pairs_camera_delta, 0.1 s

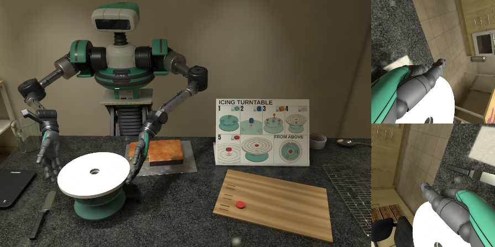R -428 119 994, 83 30 -46, -41 90 -14, 26, tips 69 87 87, 31 123 115, 5 134 119, -20 127 114, -45 107 98. L -231 121 995, -86 29 -42, -39 -91 17, 27, tips 68 -87 86, 31 -125 114, 6 -134 119, -21 -126 113, -45 -106 98. Base. Camera 787, 0 -88 -48

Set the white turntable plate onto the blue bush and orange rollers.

R: position x=+0 y=+4 z=+2 rotation rx=+1.1 ry=-0.1 rz=+0.2 grip=+1 thumb thumb_x=+0 thumb_y=+0 thumb_z=+0 index index_x=+0 index_y=+4 index_z=-3 middle middle_x=+0 middle_y=+0 middle_z=+0 ring ring_x=+0 ring_y=-1 ring_z=+0 little little_x=+1 little_y=-2 little_z=+1 | L: position x=+0 y=+3 z=+1 rotation rx=+1.1 ry=-0.1 rz=+0.2 grip=+1 thumb thumb_x=+0 thumb_y=+0 thumb_z=+0 index index_x=+1 index_y=-3 index_z=-4 middle middle_x=+0 middle_y=+0 middle_z=+0 ring ring_x=+2 ring_y=+3 ring_z=+2 little little_x=+0 little_y=+0 little_z=+1 | base forward=+0 left=+0 turn_left=+0.0
